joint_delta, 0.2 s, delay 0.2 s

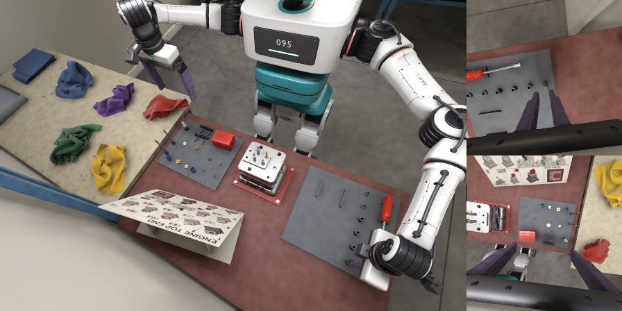R joints 114 59 -81 108 -68 113 -125, 383 -285 359, 0 0 -100, 0 -100 0, 128. L joints 89 44 -100 51 96 -82 -85, 580 430 104, -1 -1 -100, 100 -1 -1, 24. Torso joints 381. Base. Camera 724 209 866, -35 -34 -88, -47 87 -15

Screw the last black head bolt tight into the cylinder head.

R499501499501500499500500 L477487511469490516491500 B500500500
